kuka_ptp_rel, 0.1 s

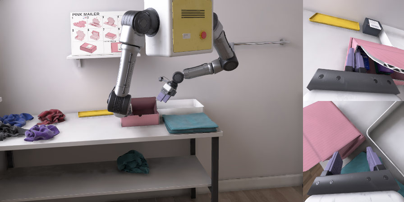R joints 11 53 -49 110 45 -40 26, 404 -234 139, 39 45 -80, 39 -87 -29, 65. L joints 5 15 -44 84 -68 -9 87, 477 25 107, 83 -51 -24, -51 -86 4, 2. Torso joints 555. Base. Camera -1221 1207 591, 75 -63 -21, -64 -76 -3

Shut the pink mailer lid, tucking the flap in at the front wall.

R: PTP_REL {A1 3.44, A2 -0.60, A3 -2.05, A4 -2.95, A5 8.09, A6 -1.60, A7 -7.00}
L: PTP_REL {A1 0.02, A2 0.02, A3 -0.04, A4 0.00, A5 0.05, A6 -0.03, A7 -0.01}
L: GRIP(3.4)
